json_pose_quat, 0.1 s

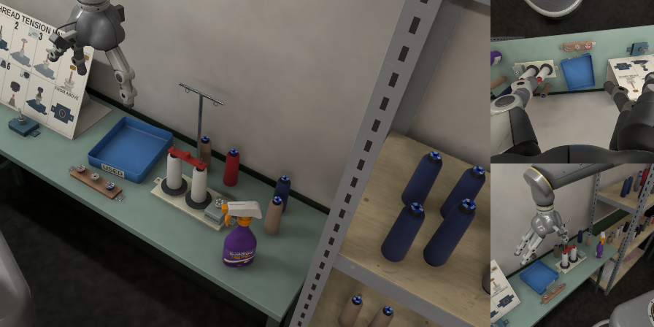R 463 289 999, 0 0 -100, -23 97 0, 125, tips 0 -77 176, 30 125 157, 0 71 178, -30 125 157. Camera 129 -537 1642, 49 52 -70, 79 -60 10
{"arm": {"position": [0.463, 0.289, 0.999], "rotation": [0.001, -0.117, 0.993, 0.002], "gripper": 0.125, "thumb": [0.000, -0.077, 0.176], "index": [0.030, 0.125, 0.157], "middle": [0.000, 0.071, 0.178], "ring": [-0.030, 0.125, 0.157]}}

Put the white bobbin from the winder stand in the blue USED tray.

{"arm": {"position": [0.470, 0.244, 0.986], "rotation": [0.002, -0.194, 0.981, -0.002], "gripper": 0.108, "thumb": [0.000, -0.070, 0.176], "middle": [0.000, 0.059, 0.178]}}
